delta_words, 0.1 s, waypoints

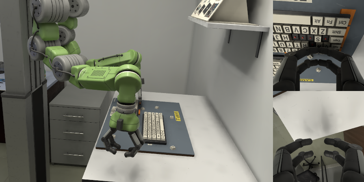R -16 479 800, -2 100 -5, 95 0 -33, 28, tips 18 -22 131, 18 22 131, -18 22 131, -18 -22 131. L 40 534 1450, 16 99 0, 2 0 100, 0, tips 18 6 131, 18 -6 131, -18 -7 131, -18 6 131. Base. Camera 575, 2 31 95, 100 -7 0

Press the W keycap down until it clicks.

R right 1 near 1 tipaway 0 close 1t500500500i500500500m500500500r500500500 L down 2t500498498i500505498m500504498r500495498
